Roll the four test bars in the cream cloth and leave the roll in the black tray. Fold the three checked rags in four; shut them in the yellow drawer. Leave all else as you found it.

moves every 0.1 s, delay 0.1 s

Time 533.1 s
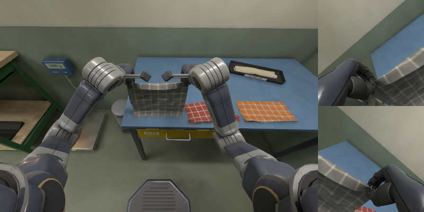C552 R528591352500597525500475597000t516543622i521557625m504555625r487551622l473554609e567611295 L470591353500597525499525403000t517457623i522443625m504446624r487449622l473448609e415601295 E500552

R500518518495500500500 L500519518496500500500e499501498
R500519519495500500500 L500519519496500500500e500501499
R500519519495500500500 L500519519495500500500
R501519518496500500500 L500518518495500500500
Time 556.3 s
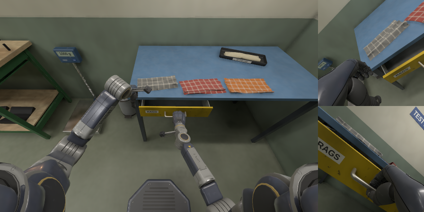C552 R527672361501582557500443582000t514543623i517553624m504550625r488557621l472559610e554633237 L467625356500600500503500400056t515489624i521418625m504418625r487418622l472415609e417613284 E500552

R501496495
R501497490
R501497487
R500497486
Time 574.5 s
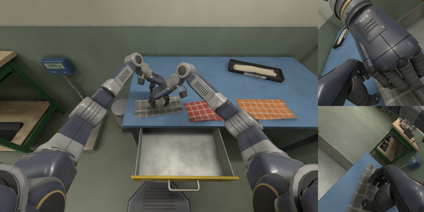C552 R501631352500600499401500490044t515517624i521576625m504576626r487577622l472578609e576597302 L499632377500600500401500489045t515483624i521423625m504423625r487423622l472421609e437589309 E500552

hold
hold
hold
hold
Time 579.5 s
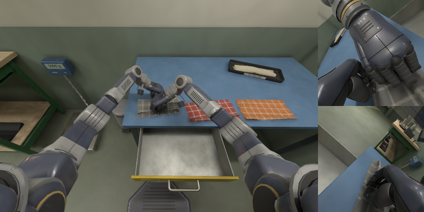C552 R500647354497600500401497490003t517543620i521560624m505563623r487562622l472565610e574604299 L498647377503600501401503490004t517457620i521440623m504437624r487437622l473435609e439595308 E500552

R500500499500500501500t500504499i500495499 Lt500495499i500505499m500503500r500503500l500503500
Rt500505499m500497500r500498500l500498500 L499500499500500499500
Rt500506498i500494498m500497499r500498500l500498500 Lt500495499i500506499m500503500r500502500l500502500
Rt500507498m500496499r500498500l500498500 Lt500494498m500503499r500502500l500502500
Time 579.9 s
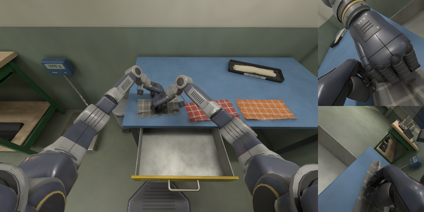C552 R500647354496600500401496490001t517543620i521559624m504560624r487559622l472561610e574604299 L498647378504600501401504490002t517456620i521441624m504439624r487440622l472438609e439596308 E500552

R500501499500500501500i500493498r500498500l500498500 L499500498500500499500i500507498m500504499r500502500l500502500
Lt500493498r500502500l500502500
Rt500507497i499492498m500496499l500498500 Li499508498r500502500
R500501498500500501500t500508497r500499500 L500500499500500499500m500503500l500502500
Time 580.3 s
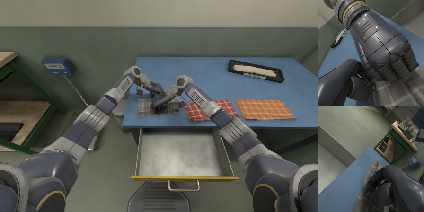C552 R500647354495600500401495490001t517544621i521559624m504559624r487557622l472559610e574604299 L498647377505600501401505490000t517456621i521441624m504441624r487443622l472441609e439596307 E500552

Rr500498500 Lt500492497m500503499r500502500
R500501499500500501500t500509497m500496499 L499501499500500499500i500509497m500504499l500502500
Ri500492497l500499500 Lt500491497
Ri500491497 Lr500501500
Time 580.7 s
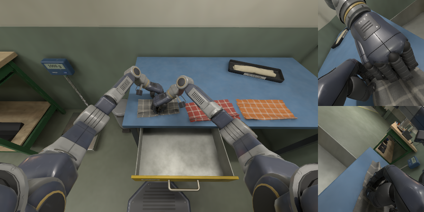C552 R500647354493600500401493490000t517543621i520559625m504558624r487556622l472558610e574605298 L498647377507600501401507490000t517456621i521441625m504442624r487445622l472443609e439596307 E500552

Rr500499500 L500501499i499510497
R500501499t500509496 Lt500490496m500504499r500501500l500501500
Rl500499500
Rt500510496 Li500511497r500501500
R500500499 Lr500501500l500501500
R500498499 L499499499m501504498r500501500
R500496499m500496498r500499499 L499496499t500488495r500501500
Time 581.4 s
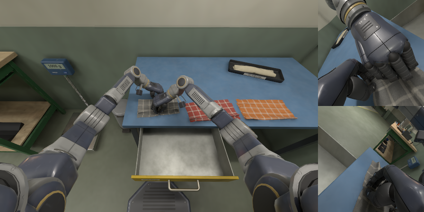C552 R500647354493600500401493490000t517543621i521559625m504558624r487555622l472556610e574605298 L498646378507600500401507490000t517457622i521442625m504443625r487447622l472445609e439596307 E500552

R500493499 L500493499i499511496m500504498
R500490499m500496499 L500490499l500501500
R500488498e502494504 L500488498
R500487498e502493505 L500487498r500501500
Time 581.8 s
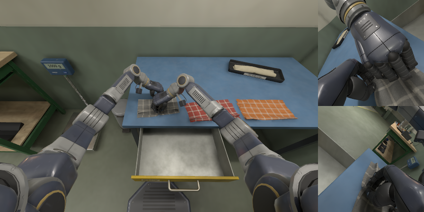C552 R500644354493600500401493490000t517543621i521559625m504558625r487554621l472556610e574604298 L498644377507600500401507490000t517457622i520442626m504444624r487447622l472446609e438596307 E500552

R500486499i500490497m500496498r500499500e501493505 L500486499m501504499
R500485499500501499500 L500484499500501501500
R499482498m500495498 L500482498
R499479498500501499500t500511496l500499500 L501479498500501501500
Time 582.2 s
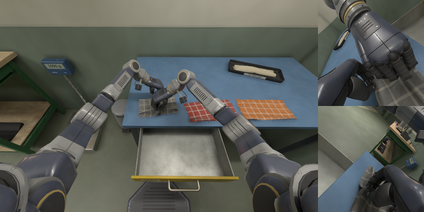C552 R500637353494600500401494490000t517543621i522558625m504557624r487554621l472556610e576602300 L498637377506600500401506491000t517457622i520442626m504444625r487448622l472446609e437594308 E500552

R499478498500501499500 L501477498e498488506
R499477498500501499500i499490497 L501477497500501501500m500504498
R499477497500501499500r500499500 L500477497500501502500
R499478497500501499500t500512495i499489496l500499500 L500478497
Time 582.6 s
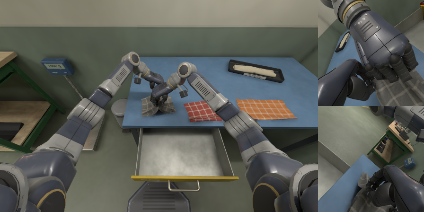C552 R500628353495600500400495492000t517543622i521558625m504557625r487553621l472555610e576598302 L498628377505600500400505492000t517457622i520442626m504444625r487448622l472446609e436590310 E500552

R500479497500501498500m501495498 L501479497500501501500
R500479497 L501479497500501501500
R499479497500501499500e502488506 L501479497500501501500
R499480495500501499500 L500480496500501501500
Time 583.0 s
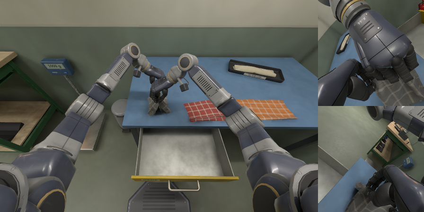C552 R500618352498600500400498493000t517543622i521558625m504557625r487553621l472554610e576594305 L498618376502600500400502493000t517457622i520442626m504445625r487448622l472446609e436586312 E500552

R500480495500501499500 L501480495500501501500
R500480495500501499500 L501480494500501501500
R499480495500501499500 L501479495500501501500
R499482495500501499500 L500481495500501501500
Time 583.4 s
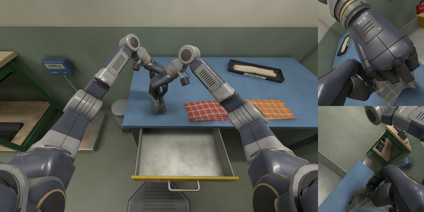C552 R500610351499600500400499495000t517543622i521558625m504557625r487553621l472554610e577590307 L499610374501600500400501495000t517457622i520442626m504445625r487448622l472446609e435582313 E500552

R500489496 L500488496
hold
hold
hold
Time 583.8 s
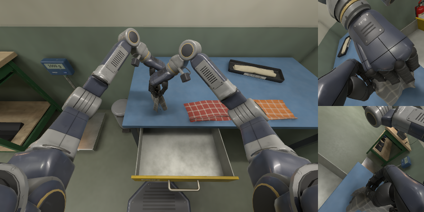C552 R500606350500600500400500496000t517543622i521558625m504557625r487553621l472554610e577587308 L499605374500600500400500496000t517457622i520442626m504445625r487448622l472446609e435580314 E500552

hold
hold
hold
hold
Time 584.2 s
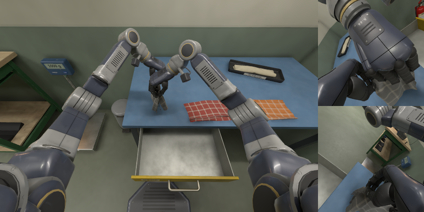C552 R500606350500600500400500496000t517543622i521558625m504557625r487553621l472554610e577587308 L499606374500600500400500496000t517457622i520442626m504445625r487448622l472446609e435580314 E500552

hold
hold
hold
hold
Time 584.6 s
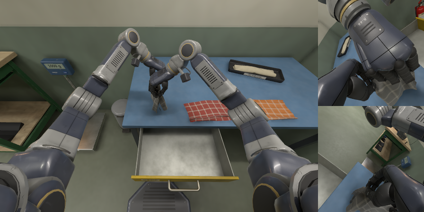C552 R500606350500600500400500496000t517543622i521558625m504557625r487553621l472554610e577587308 L499606374500600500400500496000t517457622i520442626m504445625r487448622l472446609e435580314 E500552

hold
hold
hold
hold
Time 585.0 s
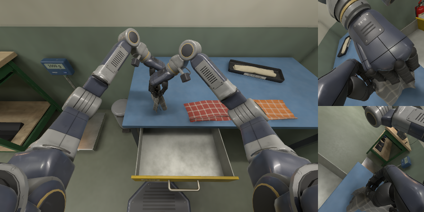C552 R500606350500600500400500496000t517543622i521558625m504557625r487553621l472554610e577587308 L499606374500600500400500496000t517457622i520442626m504445625r487448622l472446609e435580314 E500552

hold
hold
hold
hold
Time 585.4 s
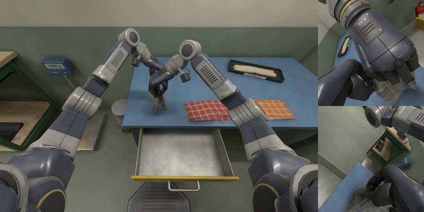C552 R500606350500600500400500496000t517543622i521558625m504557625r487553621l472554610e577587308 L499606374500600500400500496000t517457622i520442626m504445625r487448622l472446609e435580314 E500552

hold
hold
hold
hold
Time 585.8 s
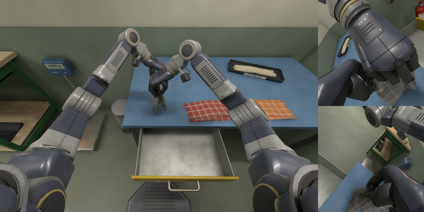C552 R500606350500600500400500496000t517543622i521558625m504557625r487553621l472554610e577587308 L499606374500600500400500496000t517457622i520442626m504445625r487448622l472446609e435580314 E500552

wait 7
R498499485500501500500 L499500485500501500500e491505497
R496499472 L497500472
R495500467e508509492 L496499467500501500500
R495500468500501500500e507507493 L496499467
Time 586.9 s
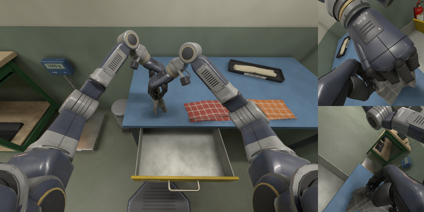C552 R499606344500600500400500497000t517543622i521558625m504557625r487553621l472554610e579590306 L498606368500600500400500497000t517457622i520442626m504445625r487448622l472446609e431583311 E500552

R496501469e505508493 L496501469
R496501470 L497501470499501500500
R495501471500501500500 L497501471
R495501471 L496501471500501500500
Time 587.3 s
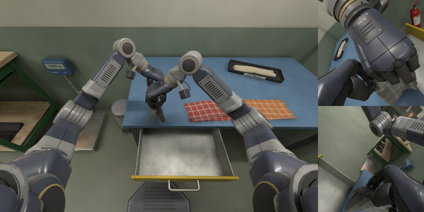C552 R497606331500600500400500498000t517543622i521558625m504556625r487553621l472554610e582594303 L497606354500600500400500497000t517457622i520442626m504445625r487448622l472446609e425590307 E500552

R495501470499501500500 L495501471500502500500
R495502471 L496501471
R495502472 L496502471
R495502471e501503497 L495502471e490510488
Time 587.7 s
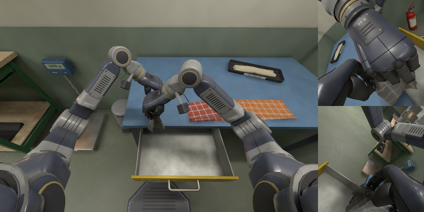C552 R495607318500600500400500499000t517543622i521558625m504556625r487553621l472554610e582597301 L495607342500600500400500499000t517457622i520442626m504445625r487448622l472446609e421597302 E500552

R495503470500501500500 L495503471
R494503470 L495504470
R494504470 L494504470
R494505471 L494505472500501500500
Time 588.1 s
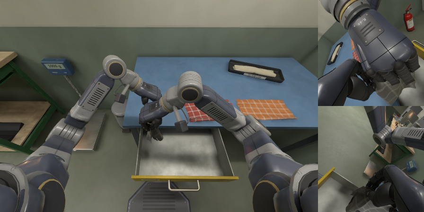C552 R492609306500600500400500500000t517543622i521558625m504556625r487553621l472554610e582600299 L493609329500600500400500499000t517457622i520442626m504445625r487448622l472446609e417602295 E500552

R494506473 L495506474
R494506476 L495506476
R495508480 L494507480
R495509483500501500500 L495508483
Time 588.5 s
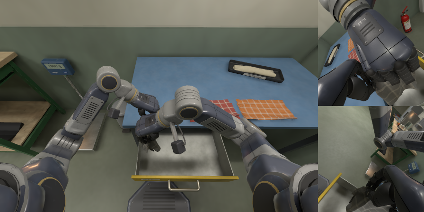C552 R490611294500600500400500500000t517543622i521558625m504556625r487553621l472554610e580603298 L490611318500600501400500500000t517457622i520442626m504445625r487448622l472446609e415608288 E500552

R495511486 L496511486499501500500e496509487
R495514489 L496515489e496510485
R496519491e502508491 L495519491e499513480
R496522492e504509488 L496521492
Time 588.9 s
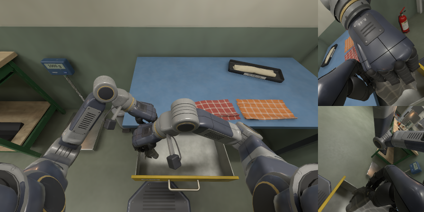C552 R487616288500600500400500501000t517543622i521558625m504556625r487553621l472554610e578607295 L488616312500600500400500501000t517457622i520442626m504445625r487448622l472446609e413613281 E500552

R496522493e503511486 L496522493
R496521495e502511486 L496522495
R496520498 L496520497
R496518499 L496518499
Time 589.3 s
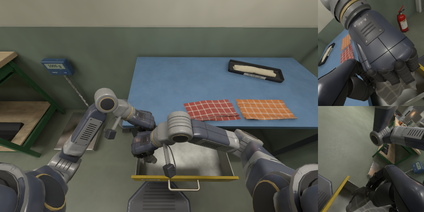C552 R485626286500600500400500501000t517543622i521558625m504556625r487553621l472554610e579611290 L486626309501600500400501501000t517457622i520442626m504445625r487448622l472446609e414619271 E500552

R496517499 L495517500
R496517499 L495516499
R495516499 L495515499
R495515499 L495515499
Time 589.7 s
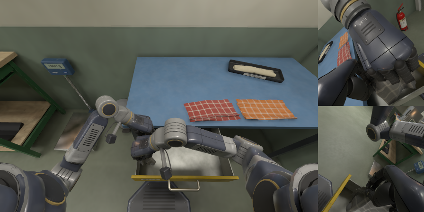C552 R484634286500600499400500501000t517543622i521558625m504556625r487553621l472554610e580615285 L484634309501600500400501501000t517457622i520442626m504445625r487448622l472446609e416623263 E500552

R495515499 L495515499
R495513499 L496513499
R498507499 L498507499
L499502499
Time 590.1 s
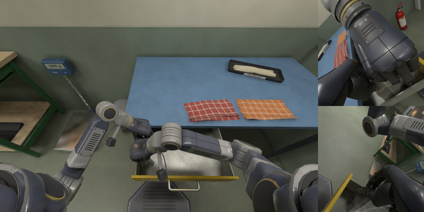C552 R481641286500600499400500501000t517543622i521558625m504556625r487553621l472554610e579617283 L482641309501600500400501501000t517457622i520442626m504445625r487448622l472446609e418626257 E500552

R500500499
R500500499
hold
hold
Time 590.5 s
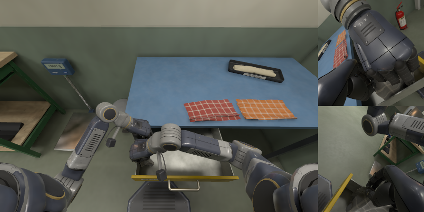C552 R481642286500600500400500501000t517543622i521558625m504556625r487553621l472554610e579617283 L481641309500600500400500501000t517457622i520442626m504445625r487448622l472446609e418626257 E500552

hold
hold
hold
hold
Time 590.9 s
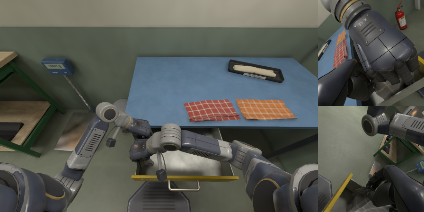C552 R481642286500600500400500501000t517543622i521558625m504556625r487553621l472554610e579617282 L481641309500600500400500501000t517457622i520442626m504445625r487448622l472446609e418626257 E500552

hold
hold
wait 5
R501504499 L501504499
R502509499 L502509499
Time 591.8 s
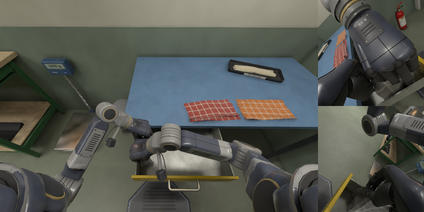C552 R481642286500600500400500501000t517543622i521558625m504556625r487553621l472554610e579617283 L481641309500600500400500501000t517457622i520442626m504445625r487448622l472446609e418626257 E500552

R502510499 L503510499
R503509499 L504509499
R506508500 L505508499501500501500
R508507499501500501500 L507507499501500502500
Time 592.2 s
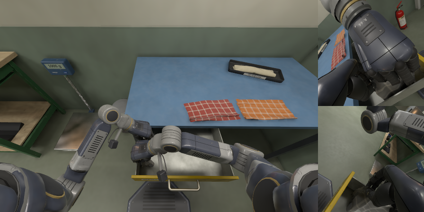C552 R482646286500600500400500501000t517543622i521558625m504556625r487553621l472554610e581618280 L482646309500600500400500501000t517457622i520442626m504445625r487448622l472446609e420627255 E500552

R511506499501500502500 L511506499500500502500
R513506499500500502500 L514506499500500502500
R515506499 L515505499
R516506499500500501500 L516505499500500501500
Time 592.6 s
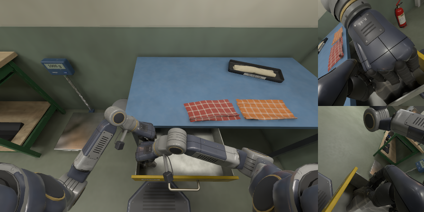C552 R486649286498600500400498501000t517543622i521558625m504556625r487553621l472554610e587617275 L487649309497600500400497501000t517457622i520442626m504445625r487448622l472446609e422627256 E500552

R516506499500500502500 L515506499500500502500
R515507499500500502500 L514507500
R514508499500500502500 L514508499501500502500
R513509499500500502500 L513509499501500503500
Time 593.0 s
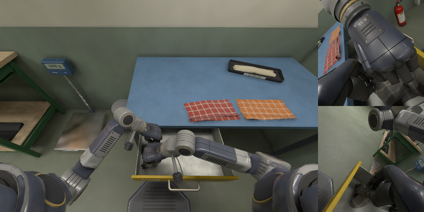C552 R493652286495600500400495501000t517543622i521558625m504556625r487553621l472554610e596614270 L493652310495600500400495501000t517457622i520442626m504445625r487448622l472446609e423627260 E500552

R513510499500500503500 L513510499500500502500
R513511500500500503500 L513511500500500502500
R513511500500500503500 L513511499500500503500e502497511
R513512499500500502500 L512511499501500503500e502497511
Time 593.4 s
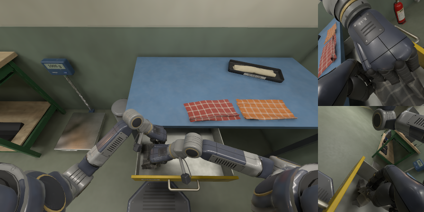C552 R499656286491600500400491501000t517543622i521558625m504556625r487553621l472554610e603610266 L499656310491600500400491501000t517457622i520442626m504445625r487448622l472446609e425627264 E500552

R513512499500500502500 L512511499501500502500
R512511499500500503500 L512511499500500502500
R511511499500500503500 L511511499500500502500
R511511499500500502500 L511511499500500502500
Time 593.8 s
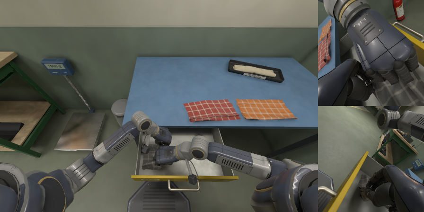C552 R504662286486599500401486501000t517543622i521558625m504556625r487553621l472554610e609605262 L504662310486599500401486501000t517457622i520442626m504445625r487448622l472446609e426626268 E500552

R511511499500500502500 L511511499500500502500
R511511499500500502500 L511511500501500502500
R510511499500499502500 L510510499501500502500
R510510500500500502500 L510510499500500502500
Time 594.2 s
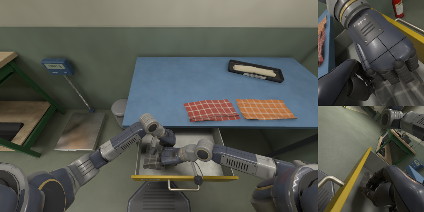C552 R509667286483599500401483501000t517543622i521558625m504556625r487553621l472554610e613601261 L509667310483599500401483501000t517457622i520442626m504445625r487448622l472446609e429625272 E500552

R510509499500500502500 L510510499500500502500
R510509499500500502500 L511508499500500502500
R511509499500500502500 L511507499
R511508499500500502500 L510507499501500501500
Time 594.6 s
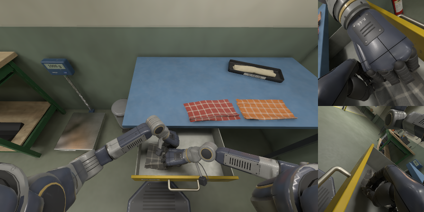C552 R514671286480598500402480501000t517543622i521558625m504556625r487553621l472554610e615598258 L514671310479598500402479501000t517457622i520442626m504445625r487448622l472446609e432624276 E500552

R511507499 L510507499501500502500
R510506499500500501500 L511506499
R511506499500500501500 L511506500500500501500
R510505499500500501500 L510505499
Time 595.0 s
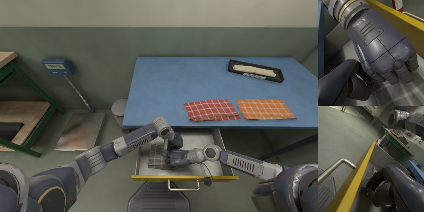C552 R519674286477597500403477501000t517543622i521558625m504556625r487553621l472554610e615599253 L519674310477597501403477501000t517457622i520442626m504445625r487448622l472446609e436623279 E500552

R506503499500500501500 L506502499
L502500499
hold
hold
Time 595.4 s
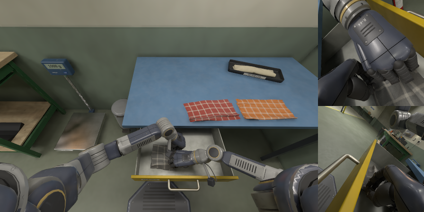C552 R522676286476597500403476501000t517543622i521558625m504556625r487553621l472554610e615599249 L522676310476597500403476501000t517457622i520442626m504445625r487448622l472446609e438622281 E500552

hold
hold
L498500500
R498499500 L498501500500500501500
hold
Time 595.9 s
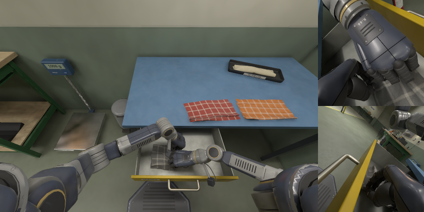C552 R521676286476597500403476501000t517543622i521558625m504556625r487553621l472554610e615599249 L522676310476597500403476501000t517457622i520442626m504445625r487448622l472446609e438623281 E500552

R499500499
hold
L499499499
hold
Rt500510496i499492497m500497499r500501501l500502500 L499499499500500499500t500490497i500509497m500502499r500498500l500499500
R500499499501500499500t499498500i499500499m500504500r500509501l499507500 L499499499500500498500t499502500i500500499m500495500r500492500l499492501
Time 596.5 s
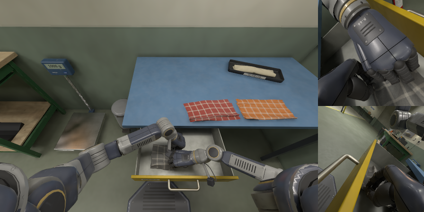C552 R521676286476597500403476501000t517543622i521558625m504556625r487553621l472554610e615599249 L522676310476597500403476501000t517457622i520442626m504445625r487448622l472446609e438622282 E500552

R500498499t498485502i500510500m500512501r500516500l500516500 L500499500t499516502i500490500m500487501r500484500l500485501
R499499500500500499500t498480502i500513500m500513500r501513500l501513500 Lt498521503i500487500m500487501r500483500l499484500
R499500500t499482502i500512501m500511501r501509500l501510500 Lt499518502m500490500l501489499
Rt500491501m500505500r500506500l500506500 L499499499t500509501m500495500l501494499
